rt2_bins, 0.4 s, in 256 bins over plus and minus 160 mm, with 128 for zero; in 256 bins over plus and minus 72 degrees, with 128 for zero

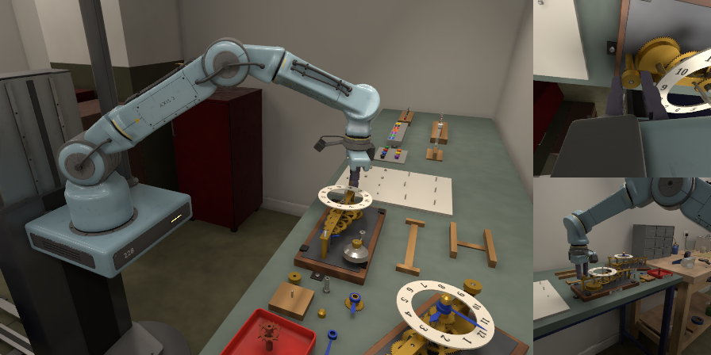R 641 301 92, 0 0 -100, 34 -94 0, 23. Base. Camera 781 -530 461, -39 83 -41, 91 42 0

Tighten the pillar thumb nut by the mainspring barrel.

0 136 128 128 129 128 45 255 128 128 128
